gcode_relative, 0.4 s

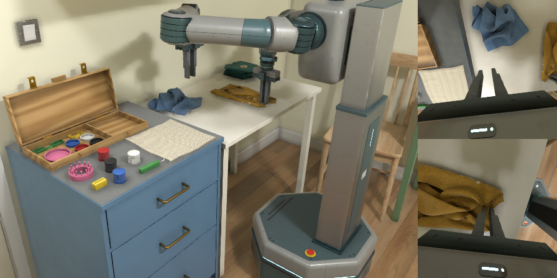R 379 -84 774, 0 0 -100, -100 4 0, 12. L 537 288 972, 0 0 -100, 0 -100 0, 26. Base. Camera -596 1575 1548, 55 -69 -46, -78 -63 1

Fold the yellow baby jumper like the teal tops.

T1 G91 G1 X2.9 Y-0.2 Z-1.0 A-0.2 B-0.1 C0.0 S0.0
